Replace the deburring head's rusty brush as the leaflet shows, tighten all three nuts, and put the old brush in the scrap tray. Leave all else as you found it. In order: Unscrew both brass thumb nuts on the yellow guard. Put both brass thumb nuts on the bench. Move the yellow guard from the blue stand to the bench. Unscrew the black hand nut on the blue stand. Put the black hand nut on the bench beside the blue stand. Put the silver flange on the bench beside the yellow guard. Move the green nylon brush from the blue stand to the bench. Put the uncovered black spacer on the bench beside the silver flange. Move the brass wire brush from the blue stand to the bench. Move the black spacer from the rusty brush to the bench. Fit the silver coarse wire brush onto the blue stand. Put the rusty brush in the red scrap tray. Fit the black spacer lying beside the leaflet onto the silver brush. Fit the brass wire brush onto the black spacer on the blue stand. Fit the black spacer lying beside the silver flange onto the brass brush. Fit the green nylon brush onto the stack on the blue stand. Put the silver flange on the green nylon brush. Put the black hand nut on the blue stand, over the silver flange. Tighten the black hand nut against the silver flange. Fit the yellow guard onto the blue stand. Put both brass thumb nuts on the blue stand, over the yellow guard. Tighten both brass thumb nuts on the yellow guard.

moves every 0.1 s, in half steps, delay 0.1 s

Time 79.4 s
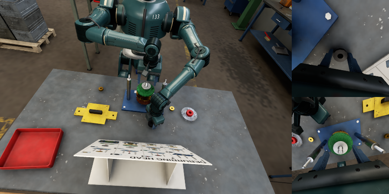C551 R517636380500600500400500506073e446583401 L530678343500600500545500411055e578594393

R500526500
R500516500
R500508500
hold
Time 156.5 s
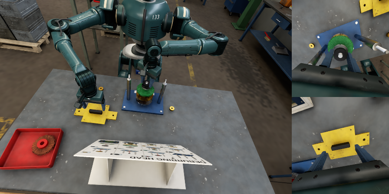C551 R451662353500600500400500506089e409592413 L518637381500600500425500566049e591579397

hold
L500500500500492500500
L500500500500456500500
L500500500500416500500e500484503
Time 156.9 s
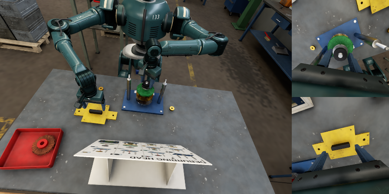C551 R451662353500600500400500506089e409592413 L518637381500600500422500563049e591579397

L500500500500394500500
L500500500500392500500
L500500500499390501500
L500500500499392501500
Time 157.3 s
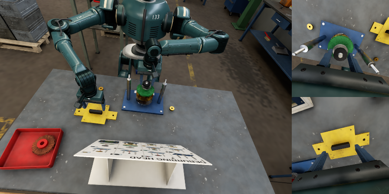C551 R451662353500600500400500506089e409592413 L518637381500600500400500491049e591576398

L500500500501392501500
L500500500501392501500e497484503
L500500500500392500500
L500500500500392500500
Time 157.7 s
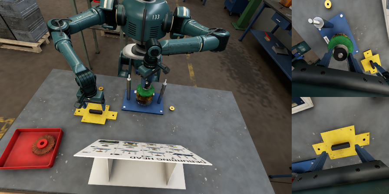C551 R451662353500600500400500506089e409592413 L518637381500600500438500422049e591574398

L500500500500392500500
L500500500500392500500e499484504
L500500500500392503500
L500500500499392501500
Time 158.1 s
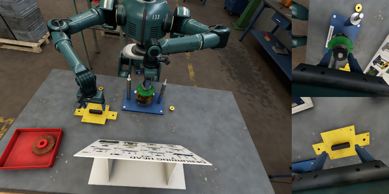C551 R451662353500600500400500506089e409592413 L518637381500600500513500401049e590571399

L500498500500392500500
L500500500501392501500e493480504
L500500500501392501500
L500500500500392500500
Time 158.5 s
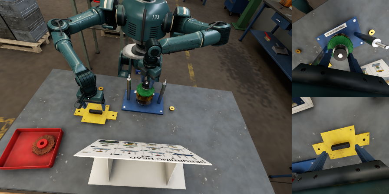C551 R451662353500600500400500506089e409592413 L518637381500600500586500449049e589567400

L500500500500390500500
L500500500500390500500
L500500500500392500500e493476507
L500500500500392500500
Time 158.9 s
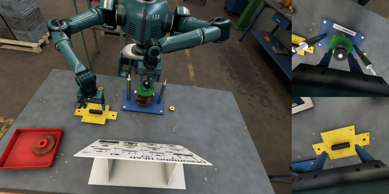C551 R451662353500600500400500506089e409592413 L518637381500600500596500527049e588563401

L499500499500392500500
L500500500500394500500
L500500500499392501500
L499500501500400503500e490474510
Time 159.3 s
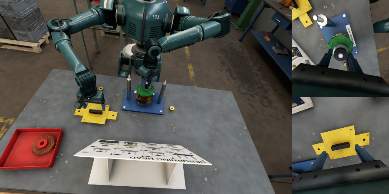C551 R451662353500600500400500506089e409592413 L518637381500600500547500588049e586558402

L500500500501436501500
hold
hold
L500500500500500500480
